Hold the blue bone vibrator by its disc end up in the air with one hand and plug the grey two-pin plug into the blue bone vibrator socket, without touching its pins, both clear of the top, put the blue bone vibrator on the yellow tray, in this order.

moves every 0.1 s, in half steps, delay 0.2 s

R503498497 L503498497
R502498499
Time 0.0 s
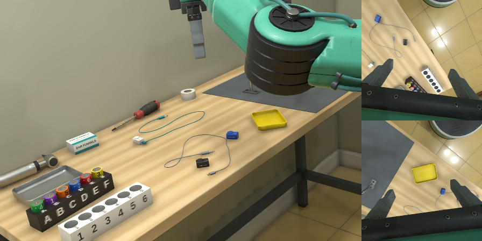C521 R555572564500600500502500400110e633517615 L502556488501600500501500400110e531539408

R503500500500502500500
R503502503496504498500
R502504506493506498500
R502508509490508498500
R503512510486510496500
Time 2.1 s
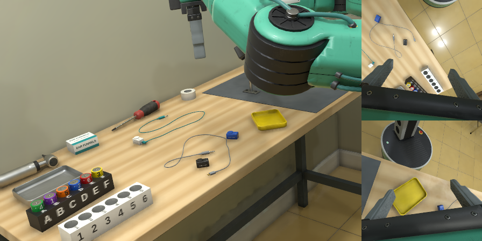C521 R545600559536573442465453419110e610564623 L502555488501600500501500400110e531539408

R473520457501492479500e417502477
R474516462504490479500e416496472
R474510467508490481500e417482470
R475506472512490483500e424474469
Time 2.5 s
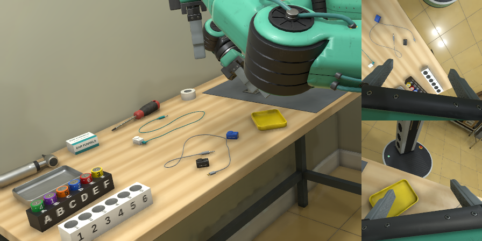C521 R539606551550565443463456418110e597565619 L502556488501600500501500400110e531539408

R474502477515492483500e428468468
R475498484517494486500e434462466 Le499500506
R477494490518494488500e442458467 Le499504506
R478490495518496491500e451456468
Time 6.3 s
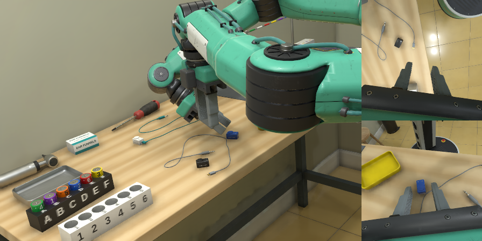C521 R513623544571564472464500407038e554550592 L503595490500600500541500409038e529550400

hold
hold
L504496499
hold
L503496497
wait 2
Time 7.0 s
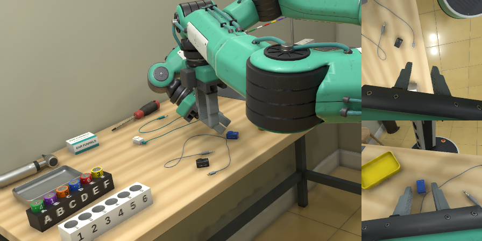C521 R513623544571564472463500407038e554550592 L503595489500600500540500409038e529550400

R506500498500500500496
R510504497
R513512497
R516518497
R512520498
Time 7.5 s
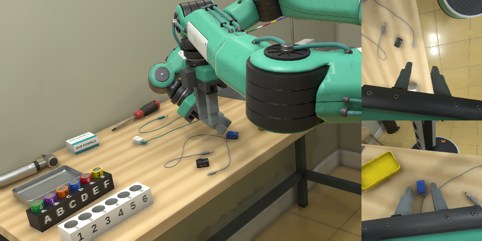C521 R514623543571564472464500407034e555551592 L503595489500600500540500409038e529550400

R506518498
R503512497
R502506499
R502502499500500500500
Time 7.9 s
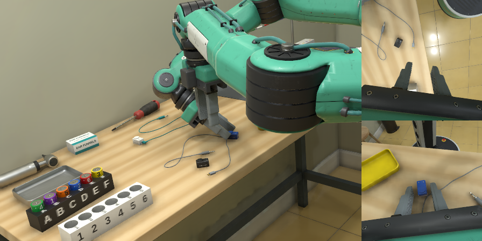C521 R516627543571564472463500407034e555553593 L503595489500600500540500409038e529550400

hold
hold
hold
R502502499501500502466
hold
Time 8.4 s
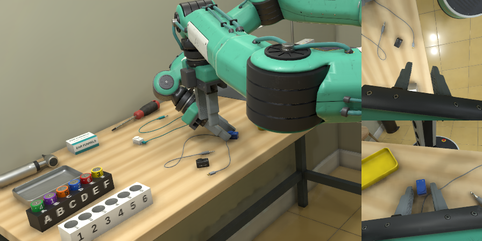C521 R516628543572564472464500407034e555553593 L503595489500600500540500409038e529550400

hold
R503502500502500499500
hold
hold
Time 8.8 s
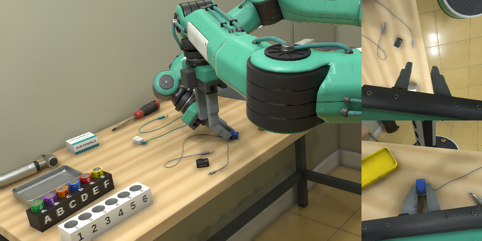C521 R516628543571564472464499407017e555553593 L503595489500600500540500409038e529550400

R503492500 L505506503
R503482500501502502500 L509520511500498500500
R502462499501504502500 L516540526
R497444493500506500500e504478502 L522556536500496500500
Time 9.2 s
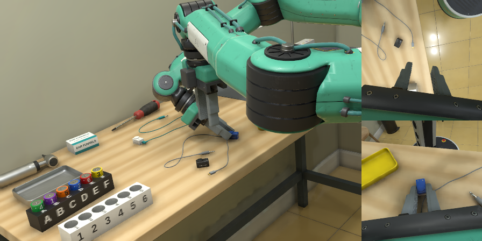C521 R516628543572564472464500407017e554553592 L503595490500600500540500409038e529550400

R481438479500508500500e489474486 L526572546500494500500
R462442466500510500500 L524584545500494500500
R450460453500510500500 L514582533500496500500
R443476448500510500500 L501572514
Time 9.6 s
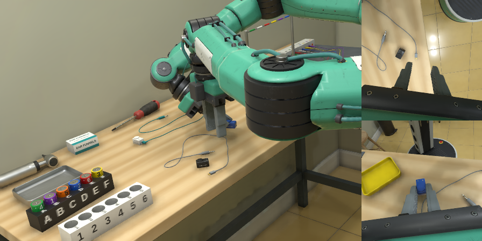C521 R514618542570564469459500409017e556548593 L507607497500600500543500410038e529556406

R441484445500510500500 L490554498502498499500
R439484444500512500500 L486538488
R442486444500512500500e456508435 L487522487
R443486445500510500500 L494512492e500502500
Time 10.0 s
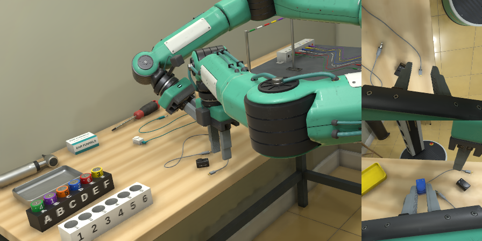C521 R502612532568564464453500412017e548548584 L508623502501600500545499411038e530565411

R441484445501510502500e459526433 L499506496
R443486448501510502500e464538436
R452490456500510500500e467530437
R463490463500508500500
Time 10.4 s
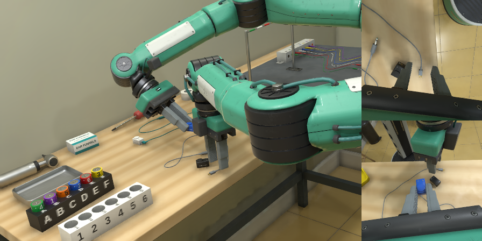C521 R487609519564564458445501416017e538552568 L505627500501600500545500411038e530566410

R476492473
R486494483500504503500
hold
hold
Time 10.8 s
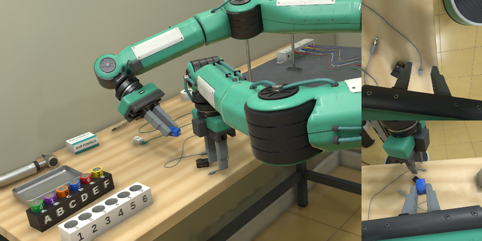C521 R480608513563564456442501419017e534554561 L505627500501600500545500411038e530567410

hold
hold
L502498499500500500497
R503498497 L502500499498496501500
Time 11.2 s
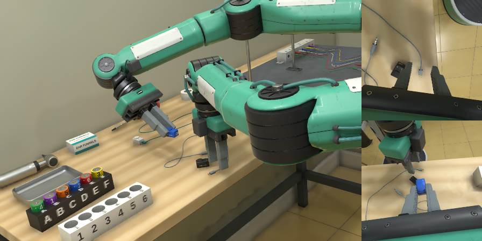C521 R479607512562564454441500420017e534554560 L505627500501600500545500411038e530567410

L499502498500490503497
L499504498501488502500
L497504497501488502497
L497506497500492500500
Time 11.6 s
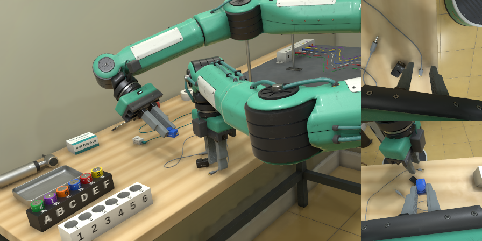C521 R479607512562564454441500419017e534554560 L505627500500600500549500413033e530567410

L496506495500496500497
L498508494
L498508494500500500497
L498508494
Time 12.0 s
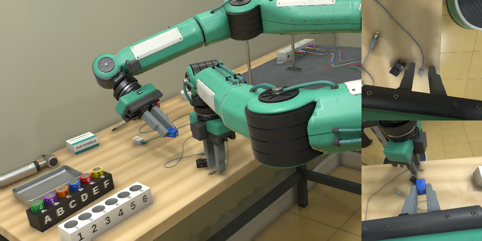C521 R479607512562564454441500419017e534554560 L504629500500600500554500416027e530568410

L498506494500500500497
L497506493
L502498499500500500497
hold
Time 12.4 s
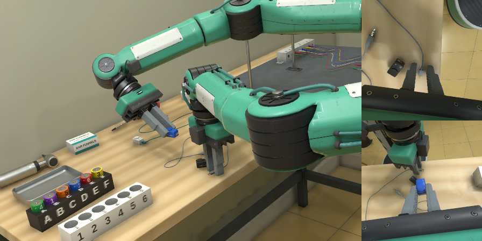C521 R479607512562564454441500420017e534554560 L503631499500600500554500416021e530569410

hold
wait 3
L502498499501500502497
hold
hold
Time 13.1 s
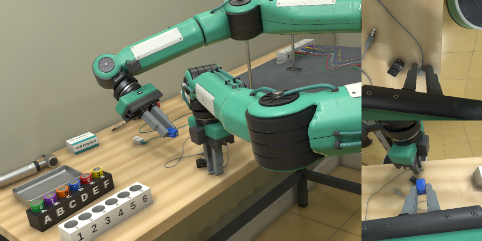C521 R479607512562564454441500419017e534554560 L503631499500600500554500416017e530569410

L502498499500500500497
hold
L503498497500500500497
hold
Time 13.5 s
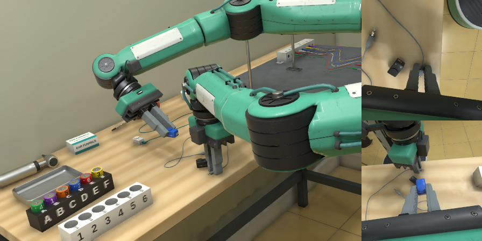C521 R479607512562564454441500420017e534554560 L503631499500600500554500416011e530569410

L500498497500500500497
hold
hold
hold
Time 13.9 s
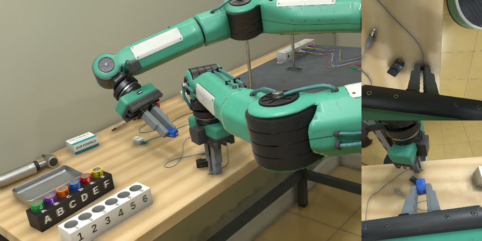C521 R479607512562564454441500420017e534554560 L503631499500600500554500416007e530569410

hold
L503492497500504500500
L502484499500508500500
L502472499501516502500
L503464497501524502500
L503456497500530500500
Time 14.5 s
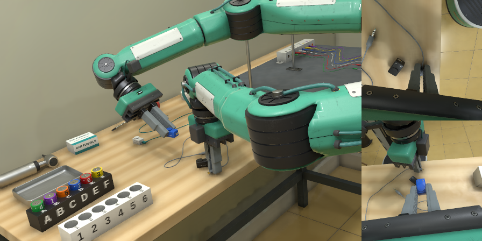C521 R479607512562564454441500419017e534554560 L503629499500600500551500414007e530568410

L500454500500534500500
L497460503500536500500
L496468501498536501500
L493476501500536500500
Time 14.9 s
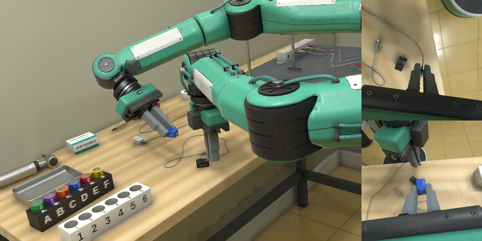C521 R479607512562564454441500419017e534554560 L503621499499600500532501405007e530564409

L490482500500536500500
L488484502500536500500e500486513
L488484502500536500500
L488484502500536500500
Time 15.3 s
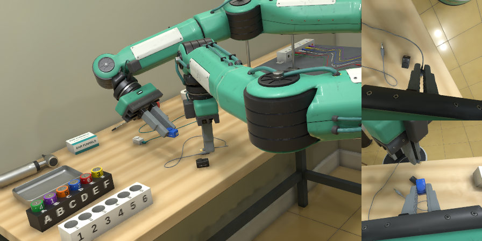C521 R479607512562564454441500420017e534554560 L501616500500600500505500400007e530562410

L490484503500536500500
L491486502498536501500
L490486500500534503500
L488486502501536502500
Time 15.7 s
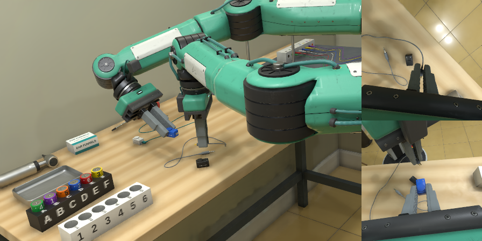C521 R479607512562564454441500420017e534555560 L498613501500600500478500402007e530559412

L488484502500536500500
L485486504500534500500
L483486508500530500500
L482490509500518500500
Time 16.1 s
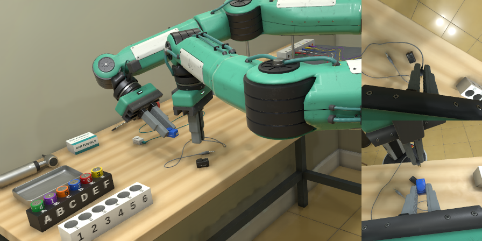C521 R479607512562564455441500419017e534555560 L495610501499600500451500413007e530558415

L485494510501508502500e503490526
L488498507e502496522
L494498505e503498516
Le502504509
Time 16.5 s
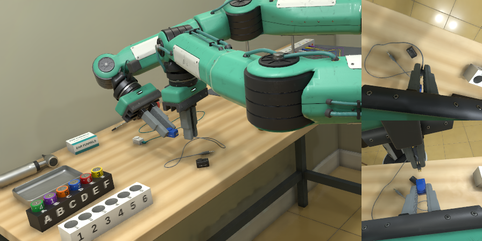C521 R479607512562564454441500419017e534554560 L491609503500600501441500419007e531557418

hold
hold
hold
L502498499
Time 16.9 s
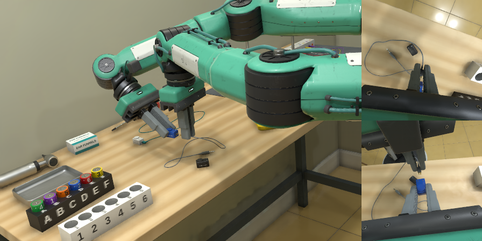C521 R479608512562564454441500420017e534555560 L490609504499600501441500420007e531556419

L501500502
L501500504
L499500506499500498500
L498498504
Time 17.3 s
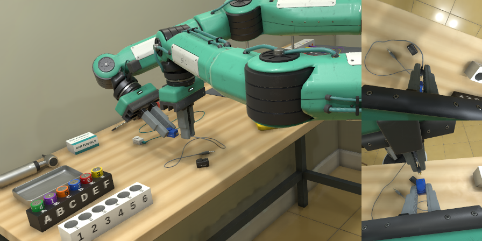C521 R479607512562564454441500420017e534555560 L490609505499600501441500419007e531556420

hold
L502498499
hold
hold
